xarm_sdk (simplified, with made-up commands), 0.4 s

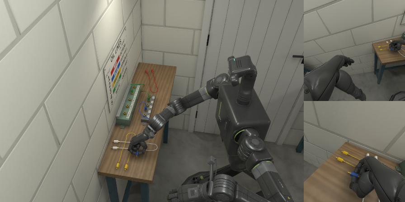R 527 25 18, 5 39 -92, 98 -20 -3, 0, tips 18 36 106, 19 58 107, 7 43 65, -10 41 58, -22 41 53. L 347 403 256, 0 -34 -94, -100 0 0, 96, tips 15 12 123, 21 -106 124, 4 -106 125, -13 -107 122, -28 -104 102. Base. Camera 522 955 1296, -6 -73 -69, -100 8 0
right.set_servo_cartesian([526.9, 25.0, 17.9, -177.9, -23.1, 77.8])
right.set_gripper_position(0)
right.move_thumb(18.1, 35.7, 106.1)
right.move_index(18.6, 58.1, 106.7)
right.move_middle(6.6, 43.4, 65.4)
right.move_ring(-9.7, 41.1, 57.9)
right.move_little(-21.5, 40.7, 52.9)
left.set_servo_cartesian([347.5, 402.6, 256.1, 179.9, -20.2, -90.1])
left.set_gripper_position(850)
left.move_thumb(15.1, 12.0, 123.1)
left.move_index(21.1, -105.7, 124.2)
left.move_middle(4.0, -106.2, 125.3)
left.move_ring(-12.5, -106.9, 121.5)
left.move_little(-28.1, -104.4, 102.2)
base.move(0.0, 0.0, 0.0)

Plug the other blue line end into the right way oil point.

right.set_servo_cartesian([526.5, 25.0, 28.5, -177.8, -23.1, 77.7])
right.move_thumb(19.1, 45.6, 100.1)
right.move_index(20.5, 48.1, 101.7)
right.move_middle(6.6, 45.1, 61.9)
right.move_ring(-10.6, 42.4, 55.9)
right.move_little(-21.5, 41.7, 50.9)
left.set_servo_cartesian([347.3, 402.6, 256.2, 180.0, -20.1, -90.1])
base.move(0.0, -0.1, 0.0)
